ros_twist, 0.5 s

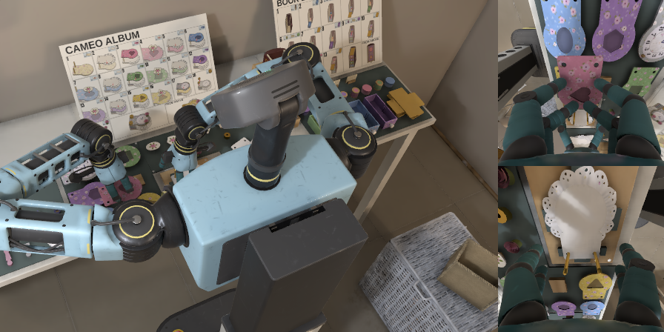R 362 36 35, -1 16 -99, -100 0 1, 108, tips 19 -62 132, 19 63 133, -19 62 132, -19 -62 132. L 360 191 96, 0 -21 -98, 100 0 0, 37, tips 19 26 131, 19 -28 131, -19 -11 127, -19 11 127. Base. Camera -371 351 1204, 48 -36 -80, -46 -88 12

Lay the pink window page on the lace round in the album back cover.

right_twist: {linear: {x: 0.009, y: -0.009, z: 0.040}, angular: {x: 0.00, y: -0.01, z: 0.04}}
right_gripper: {position: 0.092}
right_thumb: {thumb_x: 0.000, thumb_y: 0.021, thumb_z: 0.000}
right_index: {index_x: 0.000, index_y: -0.023, index_z: 0.000}
right_middle: {middle_x: 0.000, middle_y: -0.023, middle_z: 0.000}
right_ring: {ring_x: 0.000, ring_y: 0.023, ring_z: 0.000}
left_twist: {linear: {x: 0.000, y: -0.044, z: 0.001}, angular: {x: 0.00, y: 0.00, z: 0.00}}
left_gripper: {position: 0.022}
left_thumb: {thumb_x: 0.000, thumb_y: 0.000, thumb_z: 0.000}
left_index: {index_x: 0.000, index_y: 0.000, index_z: 0.000}
left_middle: {middle_x: 0.000, middle_y: 0.000, middle_z: 0.000}
left_ring: {ring_x: 0.000, ring_y: 0.000, ring_z: 0.000}
cmd_vel: {linear: {x: 0.000, y: 0.000}, angular: {z: 0.000}}
